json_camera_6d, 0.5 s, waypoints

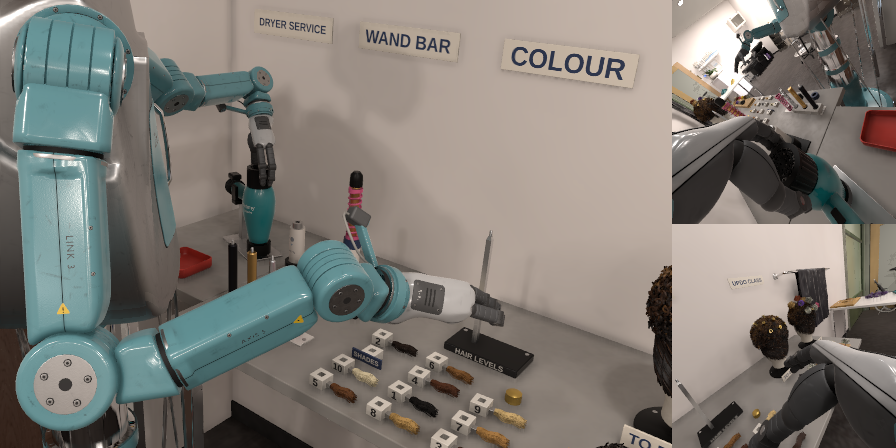R 148 105 881, 24 23 94, 95 12 -28, 96, tips 15 -12 123, 21 106 124, 4 106 125. L -180 -118 1598, -5 93 36, -38 -35 85, 70, tips 15 -4 124, 21 -89 126, 4 -89 126. Base. Camera 1447, 5 -93 -36
{"right": {"position": [0.148, 0.105, 0.881], "rotation": [0.182, -0.964, 0.192, 0.953, 0.125, -0.277], "gripper": 0.096, "thumb": [0.015, -0.012, 0.123], "index": [0.021, 0.106, 0.124], "middle": [0.004, 0.106, 0.125]}, "left": {"position": [-0.180, -0.118, 1.598], "rotation": [-0.923, 0.091, -0.375, -0.382, -0.352, 0.855], "gripper": 0.070, "thumb": [0.015, -0.004, 0.124], "index": [0.021, -0.089, 0.126], "middle": [0.004, -0.089, 0.126]}, "base": [0.000, 0.000, 0.000]}

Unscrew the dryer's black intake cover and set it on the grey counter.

{"right": {"position": [0.148, 0.105, 0.881], "rotation": [0.182, -0.964, 0.191, 0.953, 0.125, -0.276], "gripper": 0.096, "thumb": [0.015, -0.012, 0.123], "index": [0.021, 0.106, 0.124], "middle": [0.004, 0.106, 0.125]}, "left": {"position": [-0.180, -0.119, 1.598], "rotation": [-0.959, 0.052, -0.277, -0.277, -0.359, 0.891], "gripper": 0.070, "thumb": [0.015, -0.005, 0.125], "index": [0.021, -0.089, 0.126], "middle": [0.004, -0.089, 0.126]}, "base": [0.000, 0.000, 0.000]}
